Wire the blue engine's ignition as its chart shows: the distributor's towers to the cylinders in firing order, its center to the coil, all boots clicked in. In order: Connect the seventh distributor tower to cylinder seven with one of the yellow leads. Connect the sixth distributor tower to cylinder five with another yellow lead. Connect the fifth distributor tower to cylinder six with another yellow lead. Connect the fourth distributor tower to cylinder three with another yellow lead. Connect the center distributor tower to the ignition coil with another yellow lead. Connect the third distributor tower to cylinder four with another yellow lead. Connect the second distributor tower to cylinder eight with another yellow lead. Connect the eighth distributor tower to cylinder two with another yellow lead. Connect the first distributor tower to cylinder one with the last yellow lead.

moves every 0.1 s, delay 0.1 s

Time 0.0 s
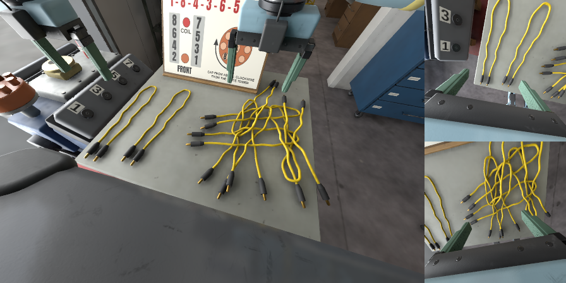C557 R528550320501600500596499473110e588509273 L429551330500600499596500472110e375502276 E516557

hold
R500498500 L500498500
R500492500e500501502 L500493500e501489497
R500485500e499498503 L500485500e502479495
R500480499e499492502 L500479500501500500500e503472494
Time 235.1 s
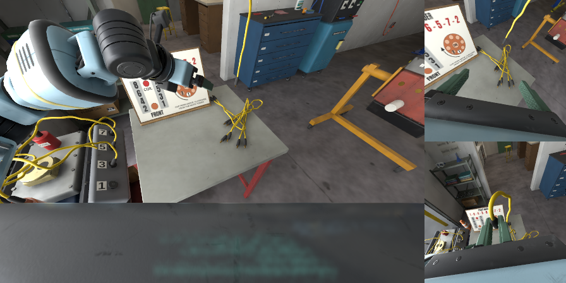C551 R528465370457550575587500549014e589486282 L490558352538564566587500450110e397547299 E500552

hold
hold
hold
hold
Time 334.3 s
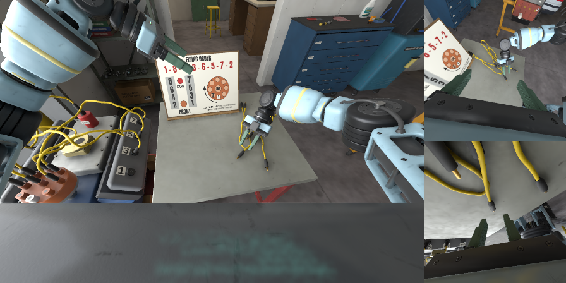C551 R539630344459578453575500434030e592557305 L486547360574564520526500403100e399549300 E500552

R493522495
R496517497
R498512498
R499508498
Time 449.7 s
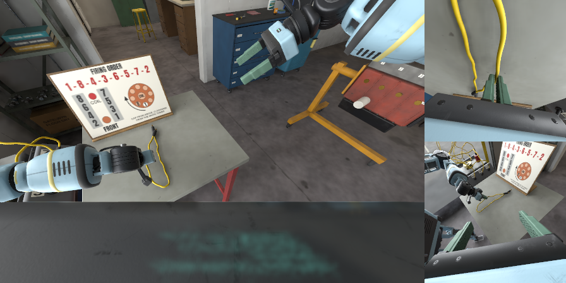C551 R522548351423564501501500600100e614525293 L431639328482587547407500464006e373571271 E500552

L504510490
L502505495
hold
hold
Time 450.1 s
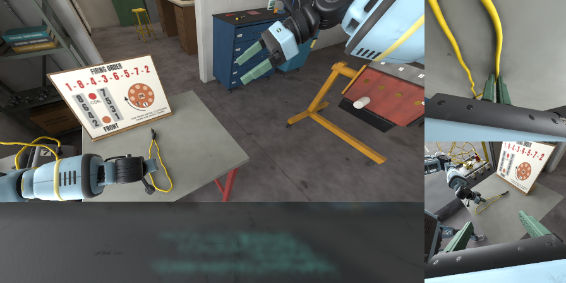C551 R522548351423564501501500600100e614525293 L433644324482587547407500464006e374573271 E500552

L500500500500500500522
hold
hold
hold
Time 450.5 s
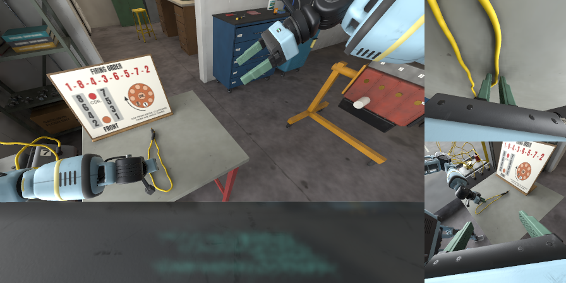C551 R522548351423564501501500600100e614525293 L433644324482587547407500464024e374573271 E500552

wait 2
L500499500500500500522
L500497500
L500495500
L500489500
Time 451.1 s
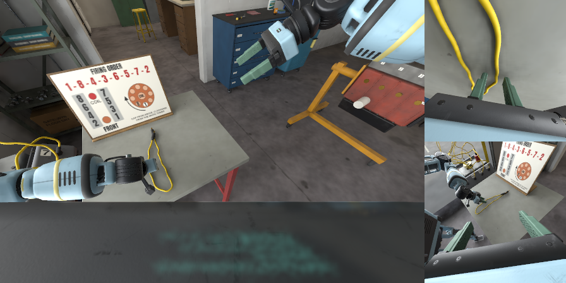C551 R522548351423564501501500600100e614526293 L433643324482587547407500464042e374573271 E500552

L500481500
L500475500
L500474500
L500478500
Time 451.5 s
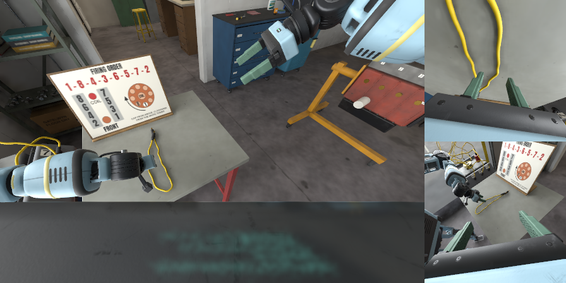C551 R522548351423564501501500600100e614525293 L433636324482587547407500464050e373570270 E500552

L500485500
L500492500
hold
hold
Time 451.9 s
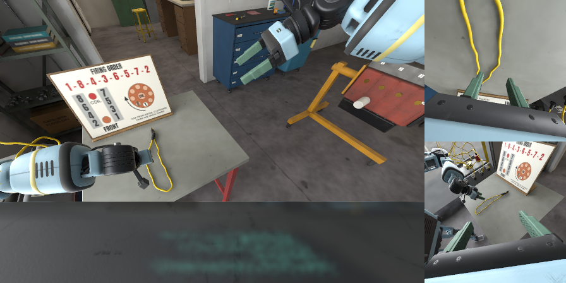C551 R522548351423564501501500600100e614526293 L433629324482587547407500464050e372567270 E500552

L499499508501501500510
L498499517502503501500
L496498531503507501500
L494497542504509501500
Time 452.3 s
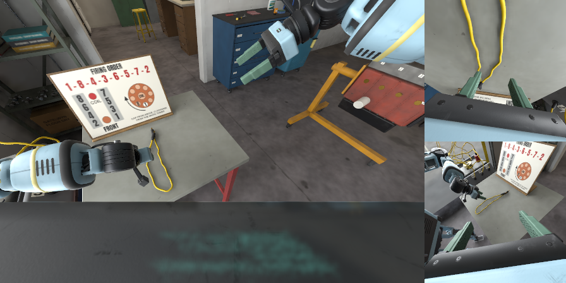C551 R522548351423564501501500600100e614525293 L432629327483586548406500466060e372567271 E500552

L493496550506511502500
L493495553506511502500
L493495552506511501500e506494511
L494496548506510501500
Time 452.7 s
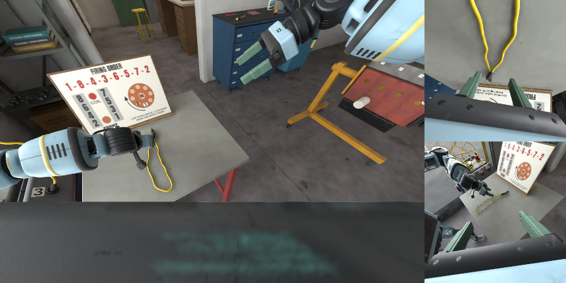C551 R522548351423564501501500600100e614525293 L429628347488582556402500480060e374565274 E500552

L496497535505508500500
L497498522503505500500
L499498511
L500499503501501500500
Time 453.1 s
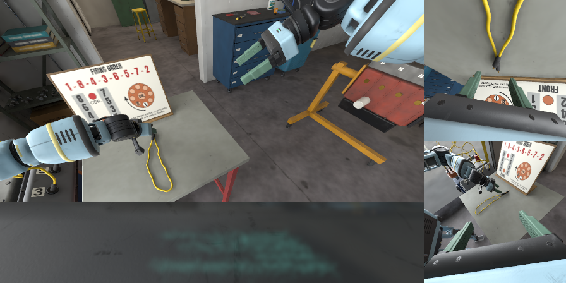C551 R522548351423564501501500600100e614526293 L428626363495578562400500492060e376564278 E500552

L500500500
hold
L500502500500500500468
L500510503503502500500
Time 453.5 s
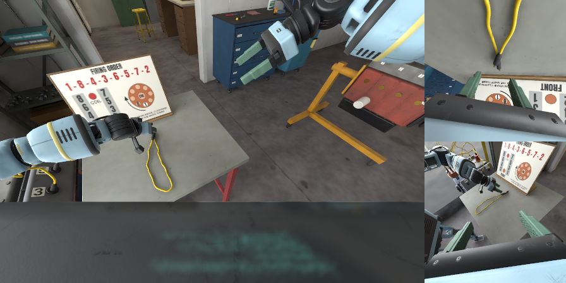C551 R522548351423564501501500600100e614525293 L427626364495578563400500492060e376564278 E500552

L499519506507504500500
L499527509511505501500
L499531511512506501500
L500528508508505500500
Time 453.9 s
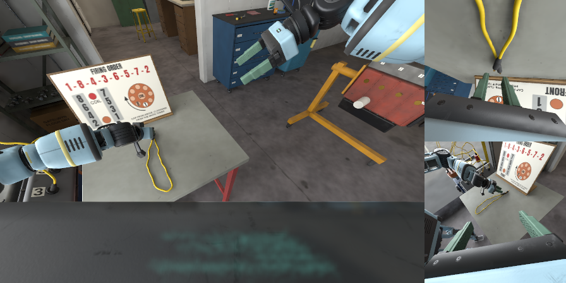C551 R522548351423564501501500600100e614526293 L427633367498571570400500497028e376569277 E500552

L500521506504502500500
L500514505
L500509503501500500500
L500505501
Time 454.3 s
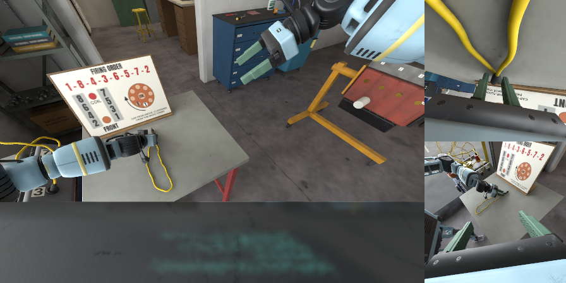C551 R522548351423564501501500600100e614525293 L427643370501566575400500501028e379575276 E500552

L500502500
hold
hold
hold
L500500500500500500488
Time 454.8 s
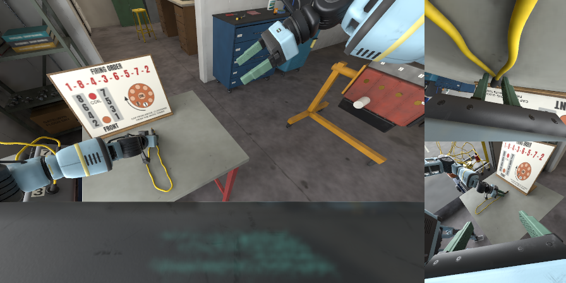C551 R522548351423564501501500600100e614525293 L427644370501565576400500502028e379576276 E500552

hold
hold
hold
L500500500500500500484
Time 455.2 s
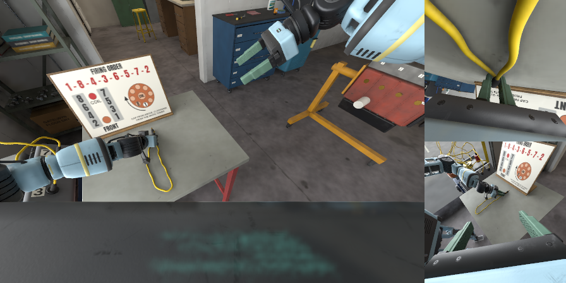C551 R522548351423564501501500600100e614526293 L427644370501565576400500502016e379576276 E500552

hold
hold
hold
R500500500500500500510 L500493500
L500486500
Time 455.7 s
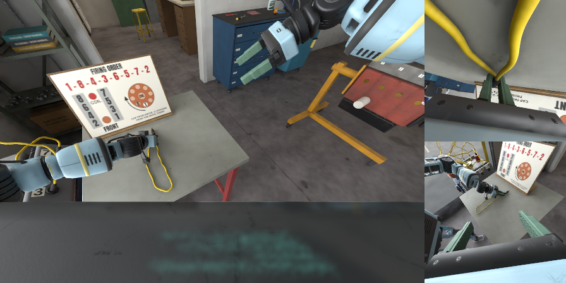C551 R522548351423564501501500600100e614526293 L427644370501565576400500502014e380576276 E500552

L500475499498499500500
L501467497496496499500
L501463495492490499500
L502464490487484499500
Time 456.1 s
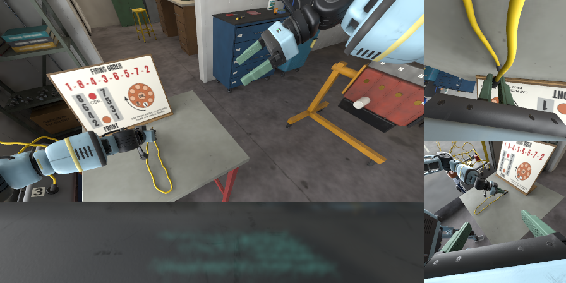C551 R522548351423564501501500600110e614525293 L427634369500567574400500499014e377571276 E500552

L505465487484480497500
L506466484481477495500
L506466483480476494500e514480522
L507465483481476492500
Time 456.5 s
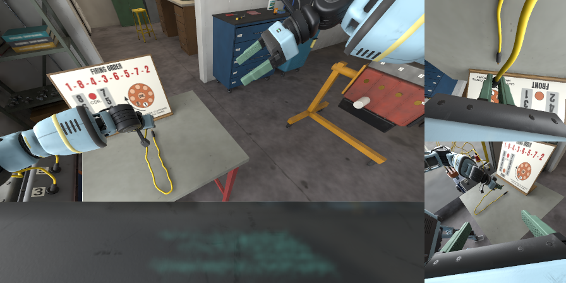C551 R522548351423564501501500600110e614526293 L429619364484582555404501471014e380563283 E500552

L508464483482476490500
L509464483483476489500
L509464483484476488500
L510464484485476486500
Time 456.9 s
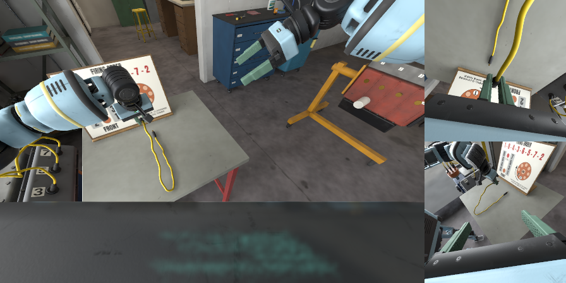C551 R522548351423564501501500600110e614525293 L432604357482595526420501440014e385556290 E500552

L511463485486476484500
L512463485487476483500e502483503
L512462486489476483500e497480499
L512461487491476482500e493485496
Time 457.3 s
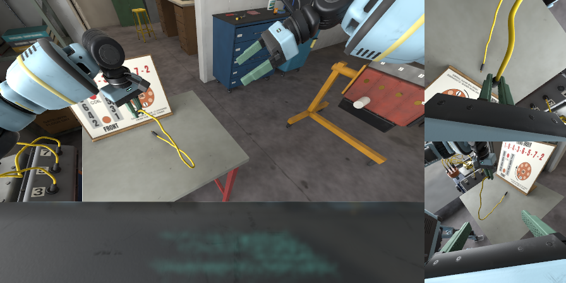C551 R522548351423564501501500600110e614526293 L436588350499600502447501415014e387550293 E500552

L512463487493476481500e491493493
L512461489495476480500e489495490
R499501498500501500500 L512460490496477480500e486495487
R499507496500502500500 L513462490497477480500
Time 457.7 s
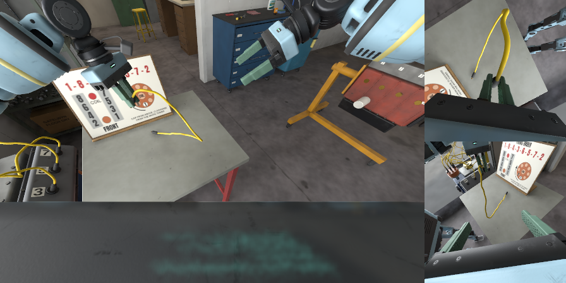C551 R522548351423564501501500600110e614525293 L442571345526596496481501402014e384546290 E500552

R498510494500504500500 L512461491500476480500
R497511491500506500500 L512458492503476479500
R496518487500507500500 L511459492504477480500
R496522485500509500500 L510460493505477481500
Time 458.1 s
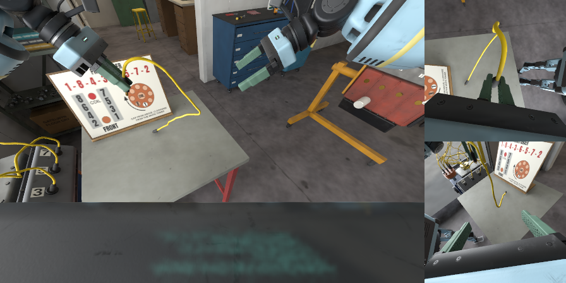C551 R521551348423564505507500600110e617526290 L447554341553584510517501401014e376544282 E500552

R495524484500510500500e512496488 L508458494505480483500
R495525483500511499500 L506458495505484486500
R495526483500511499500 L504457497504489491500
R495527483500511500500 L502458499502495496500e505482506
